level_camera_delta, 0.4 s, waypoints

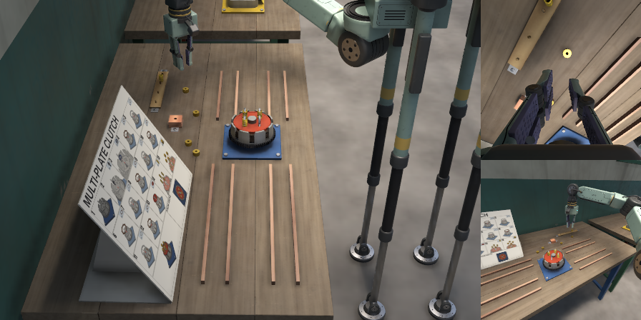R -177 928 1720, 1 100 -1, 83 0 56, 23. Base. Camera 1052, -1 60 80, 100 1 0

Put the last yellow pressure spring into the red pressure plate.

R429529574502535500500 B500500500
